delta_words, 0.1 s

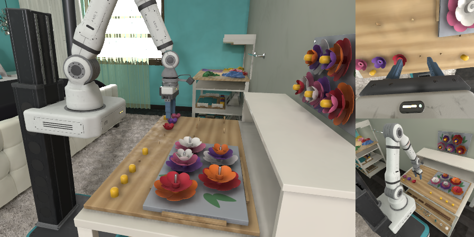R -29 275 899, 0 100 0, -23 0 -97, 64. Base. Camera 1148, 0 32 95, 100 -1 0

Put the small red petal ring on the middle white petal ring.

R left 8 down 18 away 48 ccw 2 B500500500
